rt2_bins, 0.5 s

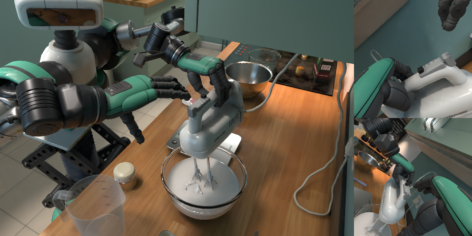R 465 -265 317, 39 41 -82, 42 71 56, 96, tips 15 -13 123, 21 106 124, 4 106 126, -13 107 122, -28 104 102. L 558 -121 274, 51 -16 -84, -80 26 -54, 0, tips 14 -39 121, 23 -54 122, 5 -50 123, -10 -44 56, -22 -42 51. Base. Camera 631 -657 632, -25 76 -61, 95 31 0

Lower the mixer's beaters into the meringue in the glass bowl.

0 136 145 125 128 128 129 0 128 128 128 128 128 128 128 128 128 128 128 128 128 128 128 128 128 128 127 129 128 255 128 128 128 128 128 128 128 128 128 128 128 128 128 128 128 128 128 128
